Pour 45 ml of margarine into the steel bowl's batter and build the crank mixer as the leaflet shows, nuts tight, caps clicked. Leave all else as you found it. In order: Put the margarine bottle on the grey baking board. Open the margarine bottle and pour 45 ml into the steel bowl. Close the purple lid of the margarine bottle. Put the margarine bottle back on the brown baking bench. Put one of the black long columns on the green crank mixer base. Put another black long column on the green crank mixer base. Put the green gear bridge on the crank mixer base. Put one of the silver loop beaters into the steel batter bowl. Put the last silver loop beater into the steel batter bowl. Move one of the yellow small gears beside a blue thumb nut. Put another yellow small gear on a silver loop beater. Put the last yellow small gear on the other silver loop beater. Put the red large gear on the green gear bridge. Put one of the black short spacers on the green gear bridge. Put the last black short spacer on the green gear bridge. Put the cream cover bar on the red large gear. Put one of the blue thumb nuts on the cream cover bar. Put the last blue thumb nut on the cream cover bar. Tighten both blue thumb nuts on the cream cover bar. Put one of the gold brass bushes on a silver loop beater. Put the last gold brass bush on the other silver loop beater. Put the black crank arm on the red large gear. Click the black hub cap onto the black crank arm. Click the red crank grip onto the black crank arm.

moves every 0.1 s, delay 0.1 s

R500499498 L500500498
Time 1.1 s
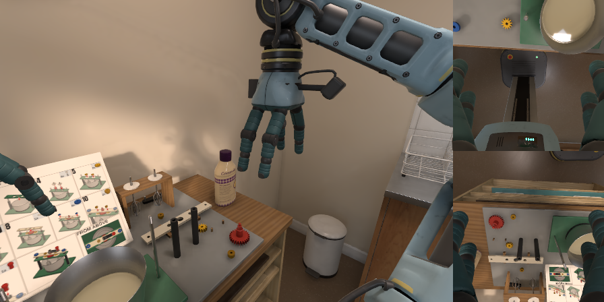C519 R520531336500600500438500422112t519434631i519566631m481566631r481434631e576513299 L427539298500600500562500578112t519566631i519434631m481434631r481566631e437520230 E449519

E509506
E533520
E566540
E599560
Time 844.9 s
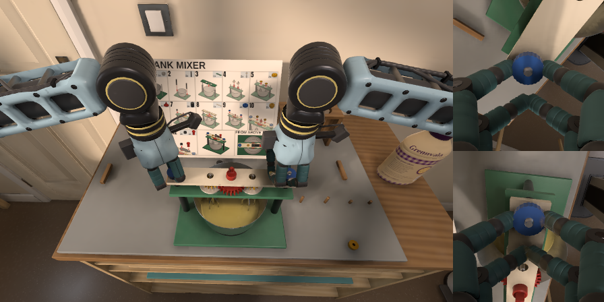C550 R525590312499600500499500400020t519483629i519519630m481504625r481495625e597544288 L465590311500600500544500410020t519518629i519481631m481496625r481504625e393544287 E500550

R500498502500521500500 L498499502500521500500
R500498502501521499500 L499499502500521500500
R500498502501522499500 L499499502500521499500
R501498502501522499500 L499499502500521500500
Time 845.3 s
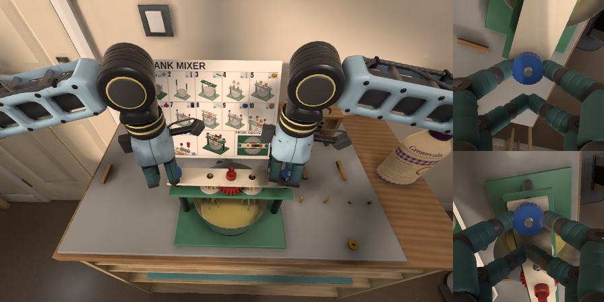C550 R525591313500600500476500403020t519483629i519519630m481504625r481495625e597543288 L465590312500600500522500402020t519518629i519481631m481496625r481504625e393545287 E500550

R501498502500522500500 L499499503500521500500e502498501
R501498501500521500500 L500499503499522500500
R501498501500521500500 L500499503499522500500
R501498501501521499500 L500499502500521500500
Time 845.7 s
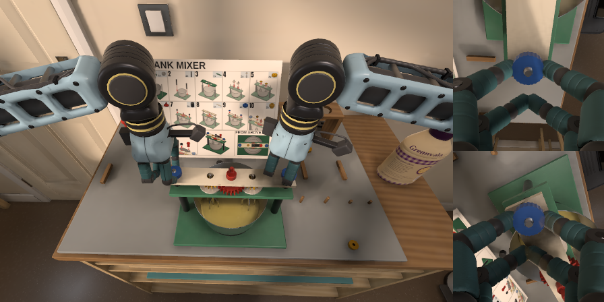C550 R525590314499600500451499413020t519482629i519519630m481504625r481495625e597543288 L465590313499600500494500400020t519518629i519481631m481496625r481504625e394545288 E500550

R501498501501521499500t499539474i500448449e499495500 L500499502500521499500
R501498501500521499500 L501499502500521499500
R502498501500522500500 L501499502500521500500
R502498501500522500500 L501499502500521500500
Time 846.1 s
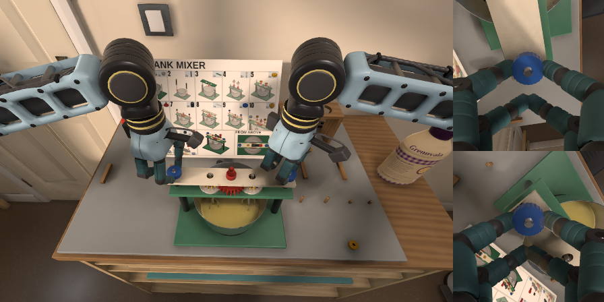C550 R526590315500600500430500429020t518482629i519519630m481504625r481495625e598542288 L465590314500600500469500405020t519518629i519481631m481496625r481504625e394545288 E500550

R502498501500522500500 L501499502499521500500
R502498501500521499500 L502499502499521500500
R502498501500521499500 L502499502500521500500
R502498500501520499500 L502499502500520500500
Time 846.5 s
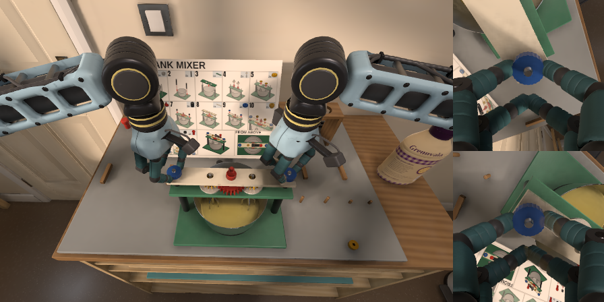C550 R527590315500600500413500450020t517482629i519519630m481504625r481495625e598542288 L466590315500600500445500417020t519518629i519481631m481496625r481504625e395546288 E500550

R501498500501515500500 L502499501500514500500
L501499500
hold
hold
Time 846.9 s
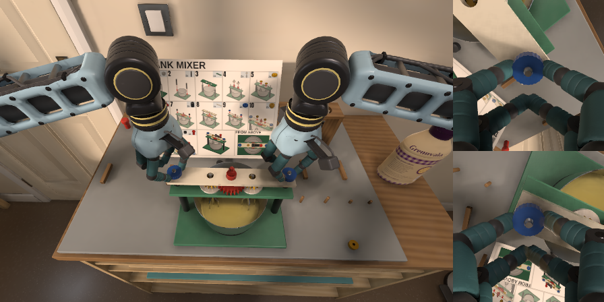C550 R528590316500600501408500462020t517482629i519518630m481504625r481495625e599542287 L466590316500600501435500424020t519518629i519481631m481496625r481504625e395546289 E500550

hold
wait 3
R500498500500507500500 L501499500499507500500e501497501
R501498500500515500500 L502499501499515500500
R502498500500520500500t502539474i499448448 L503499501500520500500
